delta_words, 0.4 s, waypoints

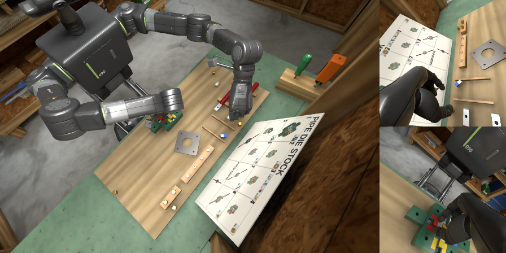R -196 675 359, 1 100 -1, -77 1 64, 5, tips 15 32 124, 16 58 126, 7 45 63, -10 43 56, -22 42 51. L 100 615 323, 0 100 0, 15 0 99, 22, tips 15 -21 125, 15 -72 126, 6 -44 75, -10 -40 67, -22 -39 60. Base. Camera 742, -9 91 40, 99 10 0

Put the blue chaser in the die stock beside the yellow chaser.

R left 25 up 22 near 44 ccw 22 open 18t500490500i499514500m500499507r500498507l500498505 L left 19 down 32 near 46 ccw 19 open 1t500500500i499500500m500500500r500500500l500501501 B500500500
